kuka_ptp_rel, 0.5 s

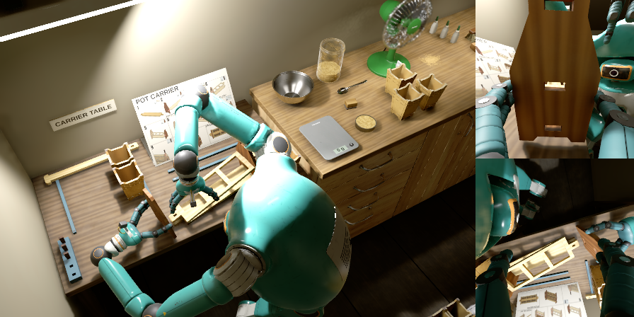R joints 145 37 -69 112 125 -96 80, 284 29 243, 3 -11 -99, 87 50 -2, 126, tips 0 -75 145, 12 74 146, -12 74 147. L joints 64 36 -28 78 144 -91 9, 436 31 114, -56 -82 13, -82 57 1, 119, tips 0 68 146, 12 -68 147, -12 -68 147. Torso joints 391. Base. Camera -124 805 1443, 20 -63 -75, -96 -28 -2

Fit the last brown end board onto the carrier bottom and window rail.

R: PTP_REL {A1 -8.17, A2 5.64, A3 5.70, A4 3.85, A5 -3.98, A6 -1.96, A7 -29.93}
L: PTP_REL {A1 0.10, A2 0.08, A3 0.07, A4 0.17, A5 0.04, A6 0.08, A7 0.14}
L: GRIP(104.0)
SET_torso({t1 -0.9})
